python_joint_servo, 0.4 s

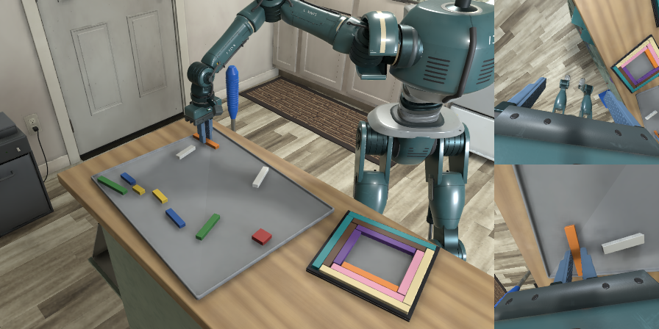R joints 64 126 -101 88 -71 60 -94, 72 -687 885, 0 1 -100, 76 -66 -1, 16. L joints 125 17 -105 71 -57 97 -128, 497 79 1182, 0 0 -100, 0 -100 0, 110. Torso joints 396. Base. Camera 1192 -529 1602, -81 -2 -59, -3 100 0
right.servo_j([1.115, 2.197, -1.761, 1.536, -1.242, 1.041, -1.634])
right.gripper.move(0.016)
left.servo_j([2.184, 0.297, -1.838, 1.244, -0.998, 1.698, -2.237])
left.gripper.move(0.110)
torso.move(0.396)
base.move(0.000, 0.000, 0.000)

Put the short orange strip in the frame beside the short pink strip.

right.servo_j([1.050, 2.236, -1.641, 1.639, -1.250, 1.083, -1.494])
right.gripper.move(0.010)
left.servo_j([2.184, 0.297, -1.838, 1.243, -0.998, 1.698, -2.238])
